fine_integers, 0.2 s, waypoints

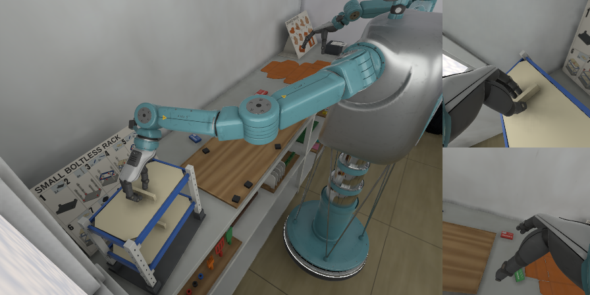R 412 -301 354, 8 39 -92, 99 -15 2, 96, tips 15 -12 123, 21 106 124, 4 106 125. L 357 780 283, 1 1 -100, 29 -96 -1, 20, tips 15 -29 124, 21 -63 125, 4 -64 126. Base. Camera -159 935 835, 55 -52 -65, -72 -69 -6
41152,-30112,35382,-21595,-18603,-4661,9600,1507,-1203,12307,2120,10563,12425,406,10632,12533,35705,77987,28274,-30988,-4654,-219,1991,1526,-2854,12427,2099,-6313,12545,359,-6377,12580,0,0,0

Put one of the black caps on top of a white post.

41152,-30112,35385,-21595,-18603,-4662,9600,1500,-1198,12309,2123,10560,12426,403,10630,12534,35876,77861,30224,-31028,-4384,-221,3060,1526,-2253,12427,2099,-7113,12545,459,-7127,12480,2,2,1
